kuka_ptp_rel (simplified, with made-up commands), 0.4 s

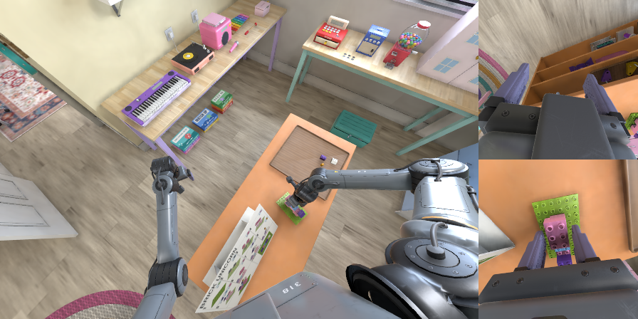R joints 31 67 -86 110 -44 -35 -79, 237 -335 870, 0 0 -100, 27 -96 0, 44. L joints 18 -3 -11 79 3 -97 9, 529 155 960, 0 0 -100, 0 -100 0, 94. Torso joints 702. Base. Camera 215 -23 1732, 37 -16 -92, -39 -92 0

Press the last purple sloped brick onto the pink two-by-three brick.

R: PTP_REL {A1 0.75, A2 1.71, A3 0.76, A4 2.60, A5 -2.10, A6 0.00, A7 1.81}
